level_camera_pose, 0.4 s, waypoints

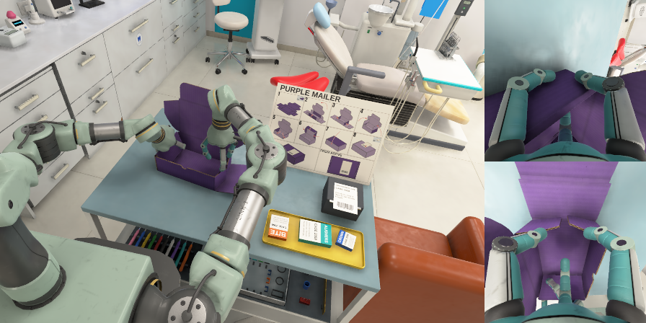R -15 723 758, 0 100 -1, -75 0 -66, 65, tips 0 -40 146, 36 20 147, -35 20 146. L -196 769 875, 22 77 60, -24 -56 80, 37, tips 0 26 147, 23 -13 147, -23 -13 147. Base. Camera 809, 6 69 72, 100 -9 0
R496681440500600499425500434065t500500500i500500500m500500500 L451692469522577560476444580037t500500500i500500500m500500500 B500500500

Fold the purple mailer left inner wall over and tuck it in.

R496682440499600498425498434064t500501500i499498500 L451693469522575562478442578016t500487496i487507495m513507495
